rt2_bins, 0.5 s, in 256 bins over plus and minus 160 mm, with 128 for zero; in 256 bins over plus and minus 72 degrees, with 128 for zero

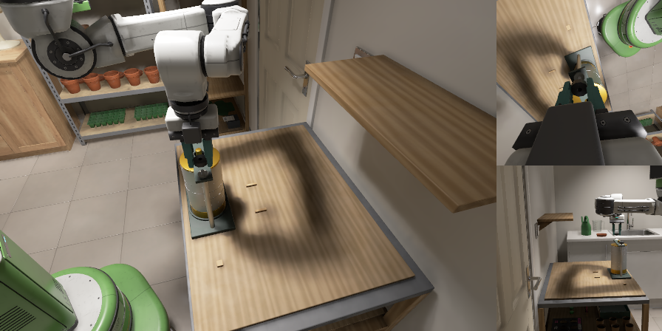R 428 -328 276, 0 0 -100, -78 63 0, 30. Base. Camera 203 -724 658, 50 54 -67, 72 -69 -2

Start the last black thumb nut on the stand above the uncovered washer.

0 128 128 113 128 128 128 255 128 128 128
